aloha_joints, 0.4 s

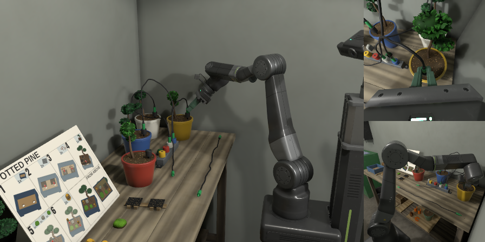R joints 40 28 64 41 67 -69, 568 -322 157, 67 22 -71, 33 -94 1, 11. Torso joints 259. Base. Camera 131 1424 692, 25 -92 -32, -97 -26 -1
[0.704, 0.496, 1.113, 0.711, 1.172, -1.210, 0.10, 0.259, 0.000, 0.000, 0.000]

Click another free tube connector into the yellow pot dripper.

[0.698, 0.509, 1.113, 0.690, 1.184, -1.197, 0.00, 0.257, 0.000, 0.000, 0.000]
